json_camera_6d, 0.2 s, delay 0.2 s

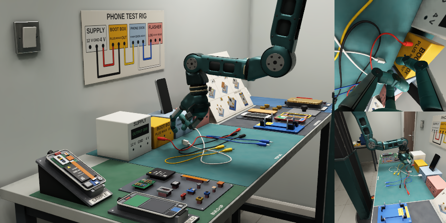R 52 64 1522, -36 76 55, -60 -63 48, 35, tips 0 30 107, 20 12 152, -21 12 152. Base. Camera 454, -1 -98 -22
{"arm": {"position": [0.052, 0.064, 1.522], "rotation": [-0.712, 0.155, -0.685, -0.603, -0.634, 0.484], "gripper": 0.035, "thumb": [0.000, 0.030, 0.107], "index": [0.020, 0.012, 0.152], "middle": [-0.021, 0.012, 0.152]}, "base": [0.000, 0.000, 0.000]}

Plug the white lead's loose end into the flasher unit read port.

{"arm": {"position": [0.071, 0.062, 1.539], "rotation": [-0.774, 0.145, -0.617, -0.554, -0.625, 0.549], "gripper": 0.035, "thumb": [0.000, 0.030, 0.106], "index": [0.021, 0.012, 0.152], "middle": [-0.021, 0.012, 0.152]}, "base": [0.000, 0.000, 0.000]}
